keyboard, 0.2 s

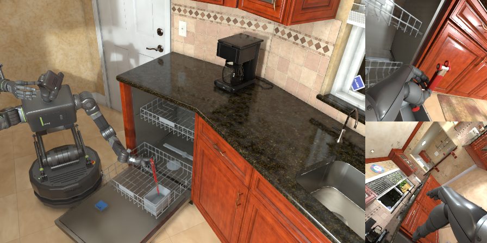R -728 686 1329, 96 9 26, 27 -13 -95, 96, tips 15 -12 123, 21 106 124, 4 106 125, -13 107 122, -28 104 102. L -166 1324 1406, 58 38 -72, -79 8 -60, 6, tips 16 -39 123, 23 -60 125, 4 -59 123, -12 -57 122, -28 -59 109. Camera 1667, 1 55 83, 100 -2 0

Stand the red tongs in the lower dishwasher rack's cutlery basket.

L> f35 w3 q4 x6 index 1 1 0 middle 1 1 -1
